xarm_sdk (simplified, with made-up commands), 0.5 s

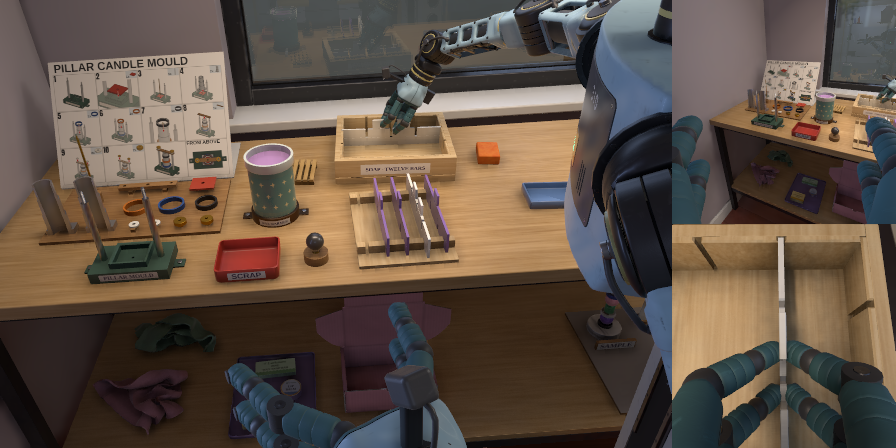R 485 -654 75, 49 11 -87, 25 -97 2, 0, tips 19 -8 130, 19 6 131, -19 6 131, -19 -8 131. L 316 357 349, 70 -71 -8, -72 -70 -3, 112, tips 19 66 131, 19 -66 131, -19 -66 131, -19 66 131. Base. Camera 211 628 677, 26 -78 -57, -96 -29 -5
right.set_servo_cartesian([484.7, -653.7, 74.8, 178.6, -30.0, 15.3])
right.set_gripper_position(0)
right.move_thumb(18.6, -7.6, 130.0)
right.move_index(18.6, 6.4, 130.8)
right.move_middle(-18.6, 6.4, 130.9)
right.move_ring(-18.6, -7.7, 130.8)
left.set_servo_cartesian([315.8, 356.6, 348.8, -161.4, -85.4, -64.4])
left.set_gripper_position(850)
left.move_thumb(18.6, 66.1, 131.0)
left.move_index(18.6, -66.2, 131.0)
left.move_middle(-18.6, -66.2, 131.0)
left.move_ring(-18.6, 66.2, 131.0)
base.move(0.0, 0.0, 0.0)

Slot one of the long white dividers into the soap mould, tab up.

right.set_servo_cartesian([484.7, -653.9, 75.3, 178.6, -30.0, 15.3])
right.set_gripper_position(60)
right.move_thumb(18.6, -13.8, 130.4)
right.move_index(18.6, 11.9, 131.2)
right.move_middle(-18.6, 11.9, 131.3)
right.move_ring(-18.6, -13.9, 131.1)
left.set_servo_cartesian([315.7, 356.6, 348.8, -160.8, -85.5, -64.9])
